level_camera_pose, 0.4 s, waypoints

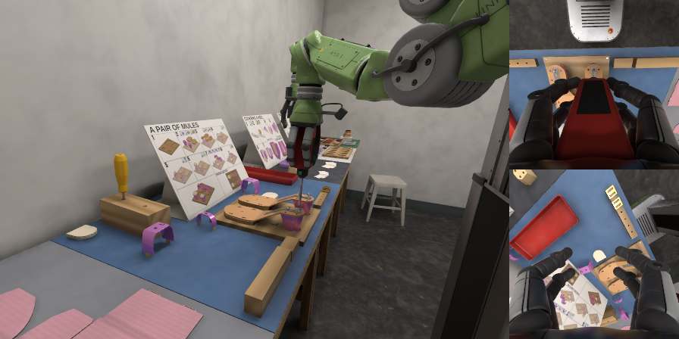R 156 85 967, 0 100 0, 51 0 -86, 62, tips 18 -39 147, 18 39 147, -18 39 147, -18 -39 146. L 127 144 635, -2 100 -1, -46 -2 -89, 35, tips 19 24 146, 18 -26 146, -18 -25 146, -18 24 146. Base. Camera 347, 1 26 97, 100 -4 0
R539521492500600500551500414062t500500500i500500500m500500500r500500500 L532536409498600499454498411035t500500500i500500500m500500500r500500500 B500500500

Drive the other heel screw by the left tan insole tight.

L532538408498600499454498411020t499462479i500553466m501551468r501449466
